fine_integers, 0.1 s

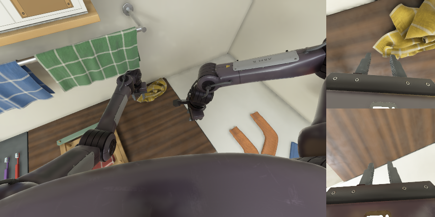R 403 -188 911, 8 1 -100, 100 1 8, 31. L 606 73 829, 4 1 -100, 2 -100 -1, 44. Base. Head -8 60. Camera 122 -11 1513, 49 -7 -87, -14 -99 0
40313,-18830,91131,21708,21925,989,3067,60578,7301,82862,-31312,-252,-576,4359,0,0,0,-1384,10489

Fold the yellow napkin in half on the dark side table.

40340,-18831,91117,21709,21922,976,3067,60795,7694,82364,-31270,-933,-421,3659,3,-1,-1,-1384,10486
